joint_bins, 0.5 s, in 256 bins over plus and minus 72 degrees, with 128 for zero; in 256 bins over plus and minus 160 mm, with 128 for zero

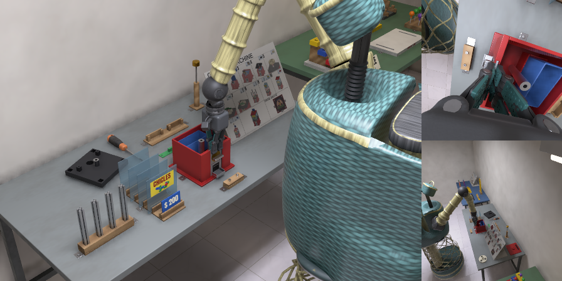R joints 142 8 17 129 -49 -23 -26, 554 -132 124, 0 0 -100, 99 -16 0, 3. Torso joints 596. Base. Camera -340 1161 1191, 48 -68 -55, -82 -58 0

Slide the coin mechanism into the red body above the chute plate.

131 131 130 128 130 123 126 42 128 128 128 128
